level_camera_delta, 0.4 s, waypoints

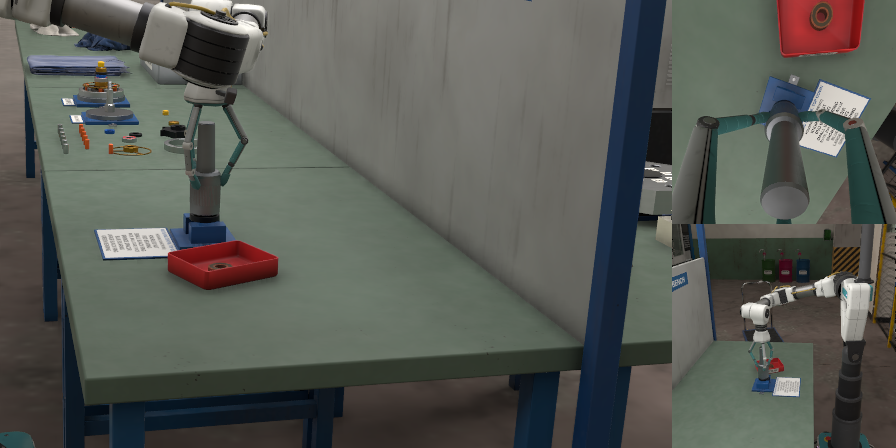R -215 491 2013, 0 100 0, -99 0 -10, 46, tips 0 -29 198, 25 16 199, -26 15 198. Base. Camera 610, 1 27 96, 100 -5 0

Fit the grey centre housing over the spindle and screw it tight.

R500496500500610499486t500542484i446468469m554469470 B500500500
